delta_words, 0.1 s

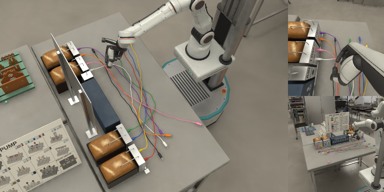R -164 1491 1085, -31 85 -43, -19 39 90, 10, tips 24 44 155, 25 89 157, 9 62 105, -14 57 94, -30 55 85. Base. Camera 1583, 3 86 51, 100 -4 0

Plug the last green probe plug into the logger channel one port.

R down 6 away 22 tipaway 3 cw 9 tipright 1 open 1t500499500i500500500m500500500l500500500 B500500500
